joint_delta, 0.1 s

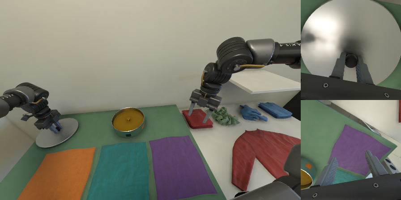R joints 137 51 -124 125 -72 34 36, 404 -322 1043, -10 14 -98, -82 -57 0, 61. L joints 98 28 -132 44 -67 32 9, 655 447 867, 0 0 -100, 98 -19 0, 23. Torso joints 687. Base. Head -14 37. Camera 134 -21 1397, 77 -20 -61, -25 -97 0

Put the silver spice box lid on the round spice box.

R501501500501500500500500 L518503501510485501498477 B500500500
